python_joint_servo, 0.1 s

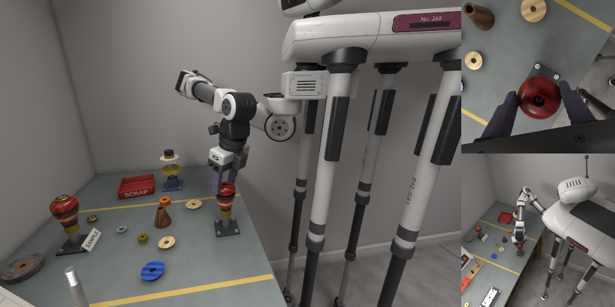R joints 8 112 -78 140 -72 94 -18, 404 248 146, 21 -12 -97, -49 -87 0, 56. Torso joints 637. Base. Camera 300 753 421, 15 -93 -33, -99 -16 -2
arm.servo_j([0.143, 1.949, -1.366, 2.441, -1.250, 1.638, -0.319])
arm.gripper.move(0.056)
torso.move(0.637)
base.move(0.000, 0.000, 0.000)

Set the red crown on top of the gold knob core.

arm.servo_j([0.121, 1.922, -1.380, 2.409, -1.224, 1.673, -0.110])
arm.gripper.move(0.046)
